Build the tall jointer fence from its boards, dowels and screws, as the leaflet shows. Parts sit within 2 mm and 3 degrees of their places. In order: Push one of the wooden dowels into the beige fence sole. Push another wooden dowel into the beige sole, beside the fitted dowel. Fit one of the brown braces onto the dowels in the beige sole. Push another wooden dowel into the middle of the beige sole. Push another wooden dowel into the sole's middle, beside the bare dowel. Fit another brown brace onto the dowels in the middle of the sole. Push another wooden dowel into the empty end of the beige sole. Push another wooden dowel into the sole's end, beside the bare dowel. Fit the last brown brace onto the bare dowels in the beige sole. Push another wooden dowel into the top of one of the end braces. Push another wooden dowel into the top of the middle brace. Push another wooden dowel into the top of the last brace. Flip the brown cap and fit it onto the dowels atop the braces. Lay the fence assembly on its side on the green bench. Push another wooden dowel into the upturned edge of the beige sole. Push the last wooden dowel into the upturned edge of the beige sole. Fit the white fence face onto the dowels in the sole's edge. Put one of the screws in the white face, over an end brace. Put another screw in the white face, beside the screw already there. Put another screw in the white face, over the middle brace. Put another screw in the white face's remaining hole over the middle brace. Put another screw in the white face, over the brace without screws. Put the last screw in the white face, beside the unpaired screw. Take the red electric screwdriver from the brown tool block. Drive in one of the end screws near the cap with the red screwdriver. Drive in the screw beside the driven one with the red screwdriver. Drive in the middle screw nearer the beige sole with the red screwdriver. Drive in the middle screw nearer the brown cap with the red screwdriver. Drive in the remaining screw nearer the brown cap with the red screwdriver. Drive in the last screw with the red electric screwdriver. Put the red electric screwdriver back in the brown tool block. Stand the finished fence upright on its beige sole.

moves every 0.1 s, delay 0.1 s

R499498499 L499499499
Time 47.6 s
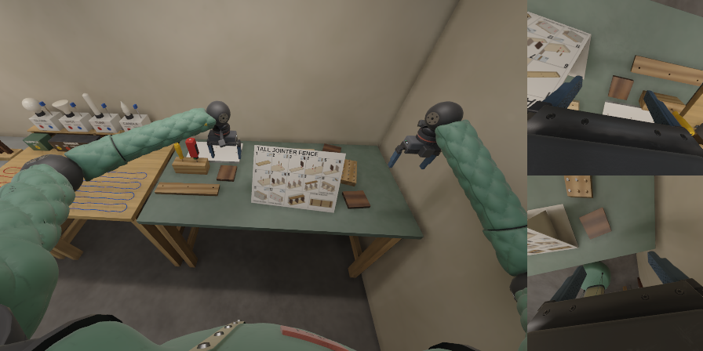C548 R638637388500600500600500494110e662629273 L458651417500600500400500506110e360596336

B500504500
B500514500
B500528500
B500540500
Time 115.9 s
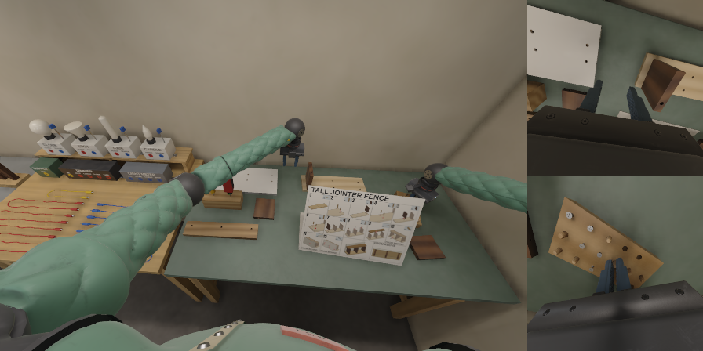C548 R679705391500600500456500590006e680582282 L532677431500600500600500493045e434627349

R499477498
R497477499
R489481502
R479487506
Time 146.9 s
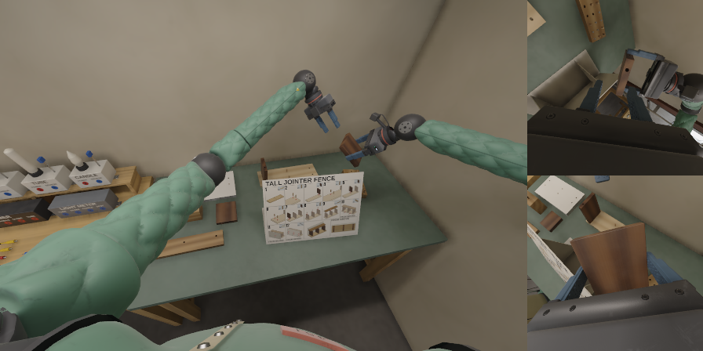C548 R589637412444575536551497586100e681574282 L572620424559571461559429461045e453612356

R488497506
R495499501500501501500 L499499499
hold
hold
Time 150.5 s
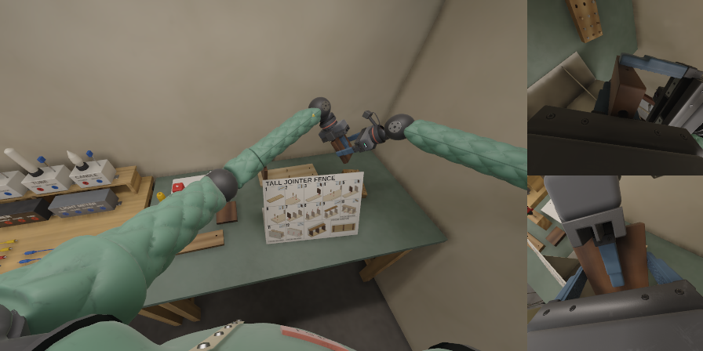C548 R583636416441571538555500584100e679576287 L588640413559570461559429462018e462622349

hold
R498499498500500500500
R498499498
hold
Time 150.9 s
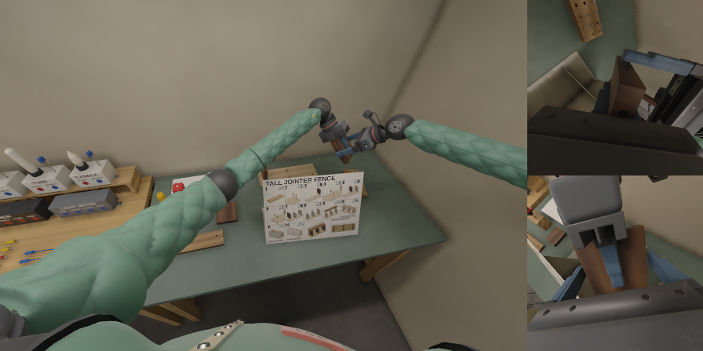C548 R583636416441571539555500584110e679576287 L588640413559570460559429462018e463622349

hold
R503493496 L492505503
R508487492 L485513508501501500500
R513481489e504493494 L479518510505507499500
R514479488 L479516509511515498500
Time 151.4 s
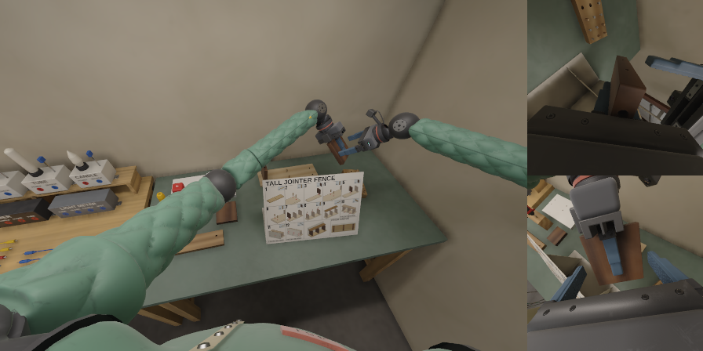C548 R586632414441571539555500584110e681574283 L583646415558571460557429458018e460623349

R513480490 L478517510516521498500
R510485492 L477518511519524498500
R505491495 L475518512520525498500
L475517513520526498500e504486507
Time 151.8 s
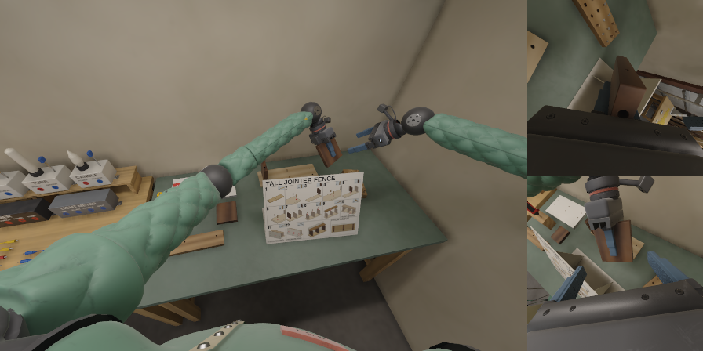C548 R591627411441571539555500583110e683571279 L576653420549578461539440430018e458620352

L475518513521527498500e504489506
L476518512520527498500
L476517512520526498500
L476517513520527498500
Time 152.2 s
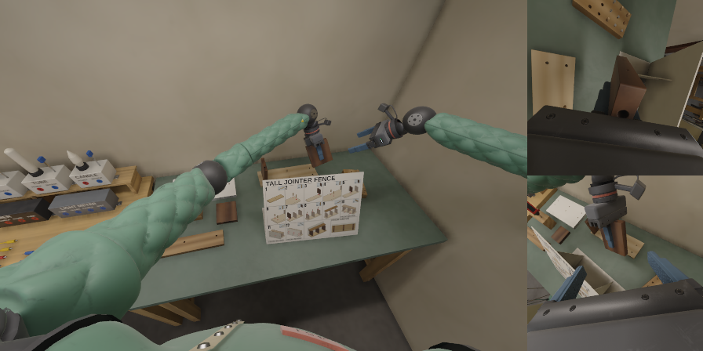C548 R591626411441571539555500584110e683571278 L566661425537587468505464407018e454617353

L476517513518527499500
L475517513516529500500
L476518512513530501500
L476517511511530503500
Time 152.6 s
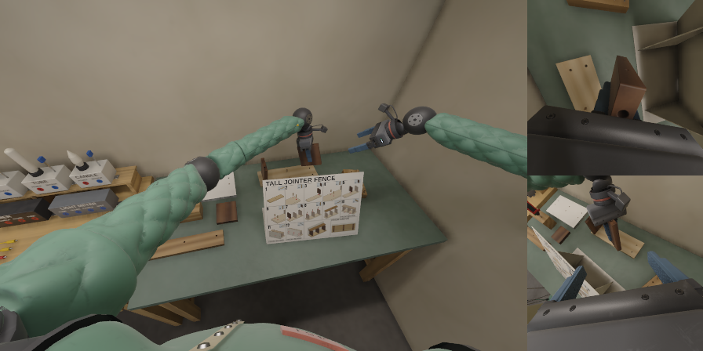C548 R591626411441571539555500584110e684571279 L556670431527594478466488407018e448615355

L475517512511531504500
L475516512511532504500e513491503
L475517512511531504500
L476516512511531504500
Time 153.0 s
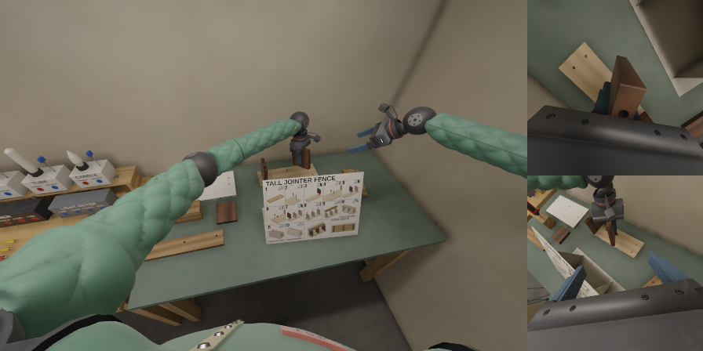C548 R591627411441571539555500584110e683571278 L546678437513598484429498430018e447611357

L476516513510531505500
L477516513510531505500
L482517510509525503500
L486519507507520502500
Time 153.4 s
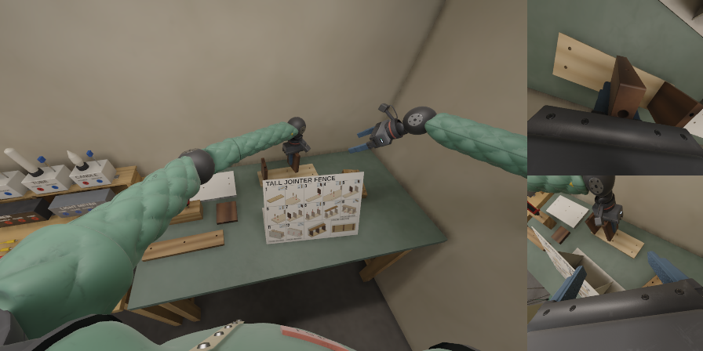C548 R591626411441571539555500584110e684571278 L537686443502600495406500467018e444609358

L491520504504511501500
L495520501502504501500
L498511499
L499503498500500500500
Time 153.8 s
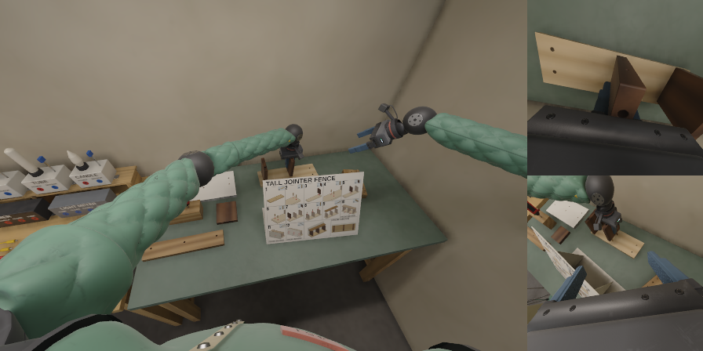C548 R591626411441571539555500584110e684571278 L534695444500600500402500481018e444611358

hold
hold
hold
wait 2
L500498499
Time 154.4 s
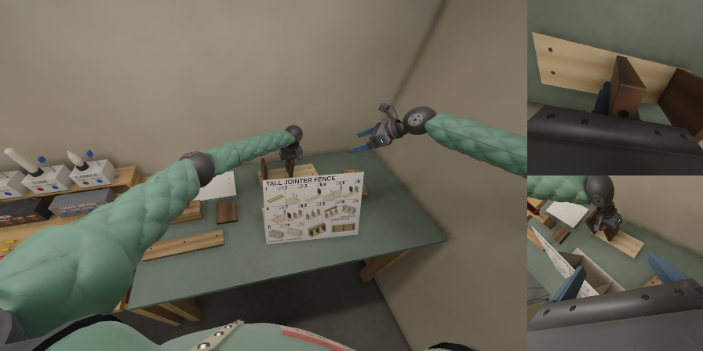C548 R591626411441571539555500584110e684571278 L534695444500600500402500480018e444611357

hold
hold
hold
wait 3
L498502498
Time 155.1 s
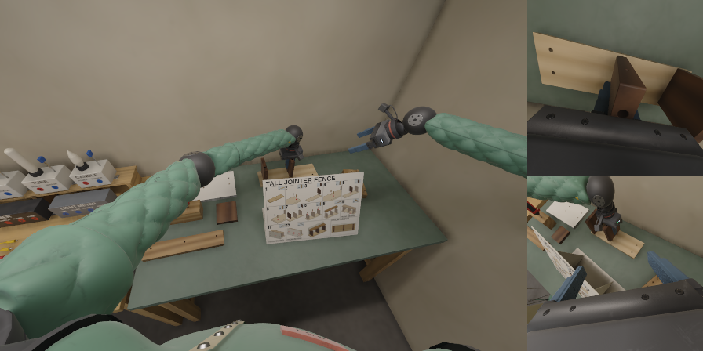C548 R591626411441571539555500584110e684571278 L534695444500600500402500480018e445611357

L498506498
L498507498
L499506499
L499506499
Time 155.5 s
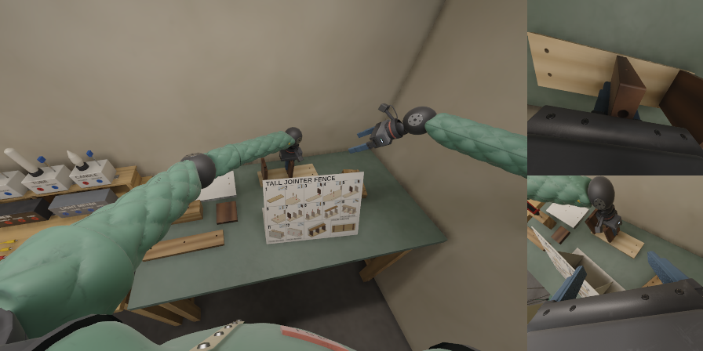C548 R591626411441571539555500584110e684571278 L534698444500600500402500480018e445612357

L499505499500500499500
L499502498
L499502498
hold
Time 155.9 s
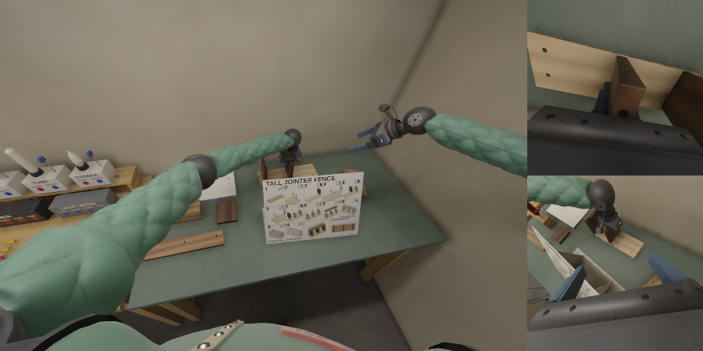C548 R591626411441571539555500584110e684571279 L534700445500600500402500480018e446613357

hold
L499507498
L499511498
L499515498
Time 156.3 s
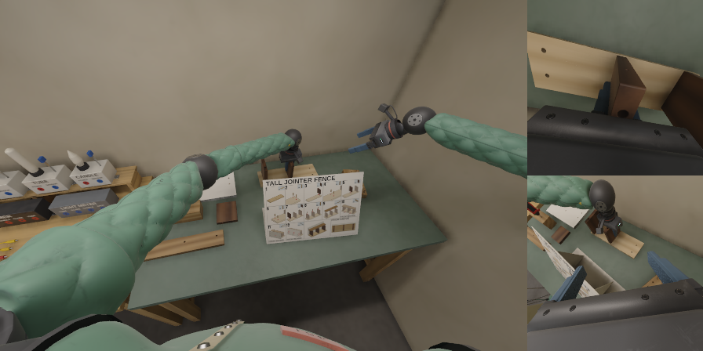C548 R591627411441571539555500584110e684571279 L534701445500600500402500480018e447613357

L498519498
L498522498
L498525498
L498525498
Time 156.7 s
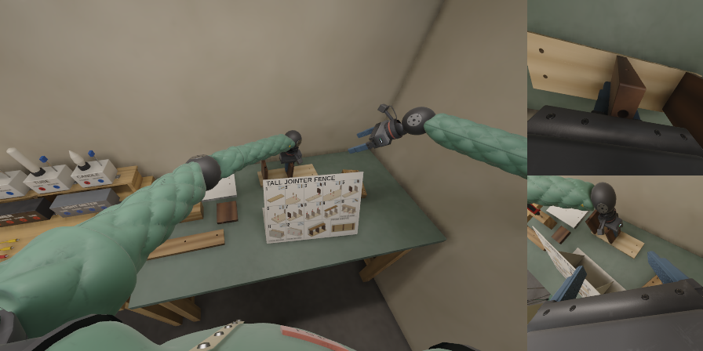C547 R591626413441571539555500584110e684572281 L535702447500600500402500480018e450614358

hold
hold
hold
L498523497496500499500
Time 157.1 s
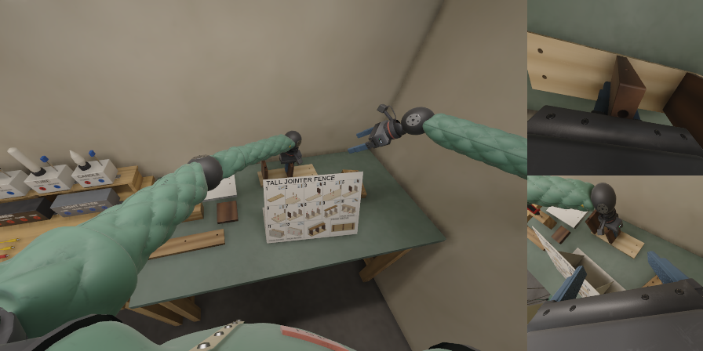C547 R592627414441571539555500584110e683572283 L535703448500600500402500480018e451614359

L499523496494500499500
L498522498501500500500
L498523499506500501500
L498522498500500500500
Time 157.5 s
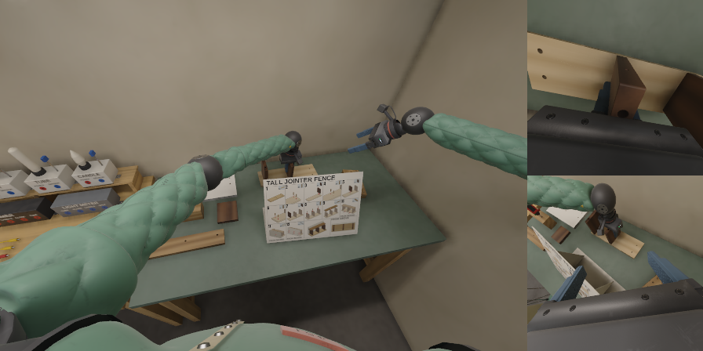C547 R592627414441571539555500584110e683572283 L535703448500600500402500481018e451614359

L498522497494500498500
L499522498500500500500
L499522499506500501500e509512493
L498522498500500500500
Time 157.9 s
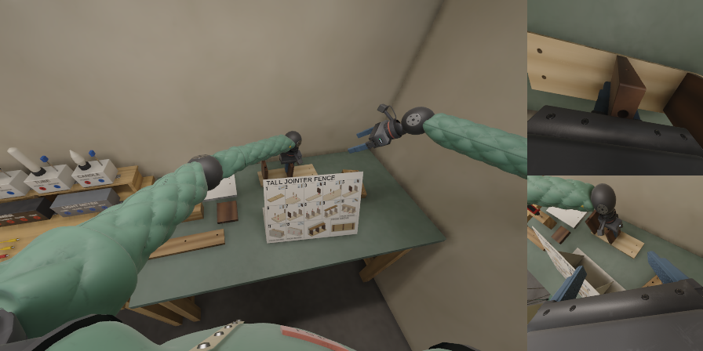C547 R592627414441571539555500584110e684572283 L535703448500600500402500481018e451614359

L498522497494500499500
L499522498500500499500
L499522499505500501500
L498522498500500500500
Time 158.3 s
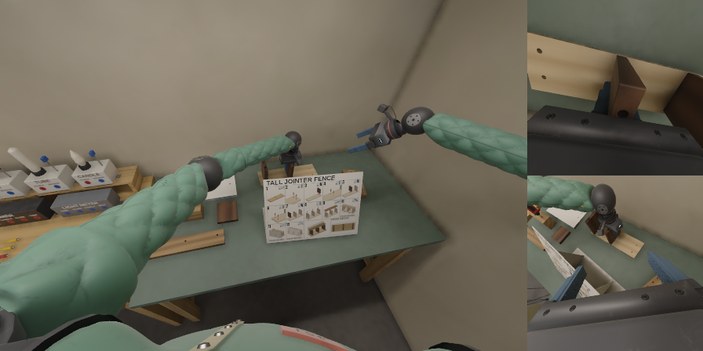C547 R592627414441571539555500584110e683572283 L535703448500600500402500480018e452614358

L498522497494500498500
L499522498500500500500
R499499500 L499522499506500501500
L498522498500500500500
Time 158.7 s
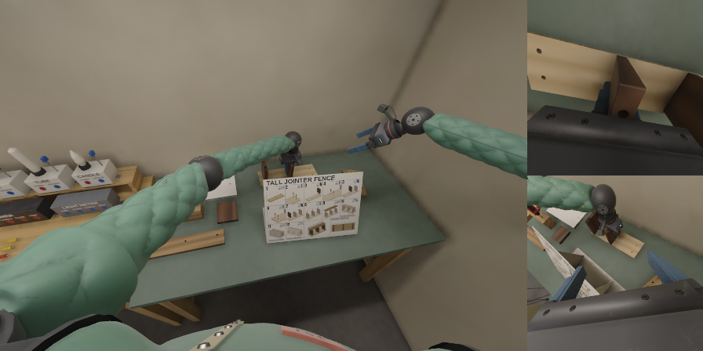C547 R592627414441571539555500584110e684572283 L535703448500600500402500481018e452614359

L498522497494500499500
L499522498500500499500
L499522499505500501500
L498522498500500500500
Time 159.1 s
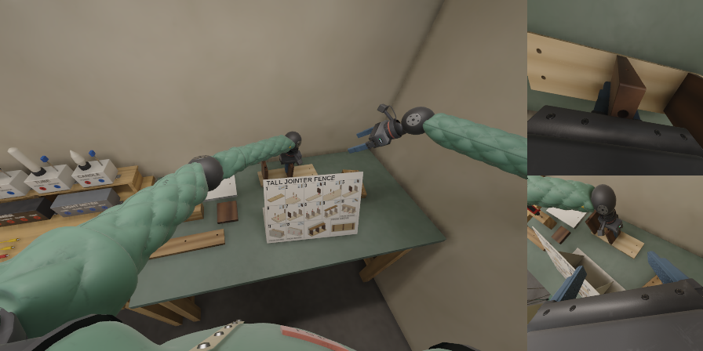C547 R592627414441571539555500584110e684572283 L535703448500600500402500481018e452614359

L498522497494500498500
L499522498500500500500
L499522499505500501500
L498522498500500500500
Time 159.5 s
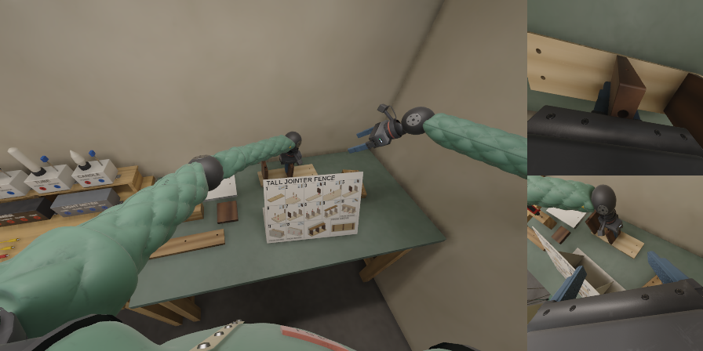C547 R592627414441571539555500584110e684572283 L535704448500600500402500481018e452614359

L498522497495500499500
L499522498500500499500
L499522499505500501500
L498522498500500500500
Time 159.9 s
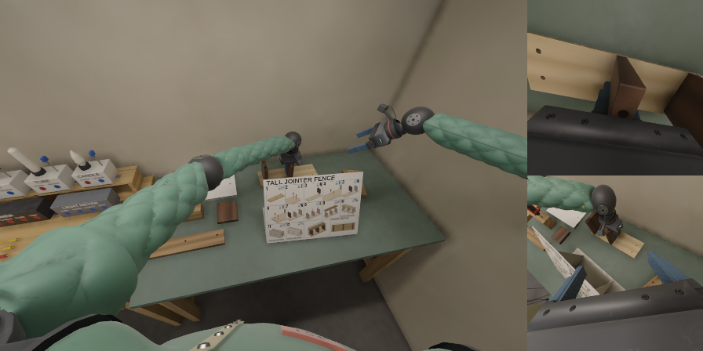C547 R592627414441571539555500584110e684572283 L535704448500600500402500480018e452614359

L498522497495500499500
L498522498500500500500
L498522499505500501500
L498523498504500500500
